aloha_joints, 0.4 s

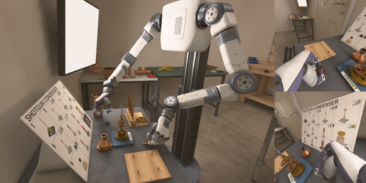R joints 30 25 -62 70 68 -11 34, 567 -9 90, -2 77 -64, 100 2 0, 11, tips 17 29 106, 18 65 107, 6 44 74, -10 40 66, -21 39 59. L joints -4 31 -45 93 -36 -58 144, 449 224 23, 54 -29 -79, -47 -88 0, 1, tips 18 -34 106, 19 -56 108, 6 -44 65, -9 -41 57, -21 -41 53. Torso joints 860. Base. Camera 815 694 464, -51 -80 -31, -85 53 3
[-0.069, 0.536, -0.777, 1.627, -0.632, -1.011, 2.520, 0.01, 0.018, -0.034, 0.106, 0.019, -0.056, 0.108, 0.006, -0.044, 0.065, -0.009, -0.041, 0.057, -0.021, -0.041, 0.053, 0.520, 0.438, -1.087, 1.228, 1.185, -0.199, 0.587, 0.11, 0.017, 0.029, 0.106, 0.018, 0.065, 0.107, 0.006, 0.044, 0.074, -0.010, 0.040, 0.066, -0.021, 0.039, 0.059, 0.860, 0.000, 0.000, 0.000]

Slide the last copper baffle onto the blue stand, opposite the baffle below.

[-0.022, 0.528, -0.766, 1.834, -0.533, -1.221, 2.365, 0.00, 0.018, -0.039, 0.104, 0.020, -0.052, 0.106, 0.006, -0.045, 0.063, -0.010, -0.042, 0.056, -0.021, -0.042, 0.051, 0.520, 0.439, -1.086, 1.229, 1.184, -0.200, 0.588, 0.11, 0.017, 0.029, 0.106, 0.018, 0.065, 0.107, 0.006, 0.044, 0.074, -0.010, 0.040, 0.067, -0.021, 0.038, 0.059, 0.859, 0.000, 0.000, 0.000]
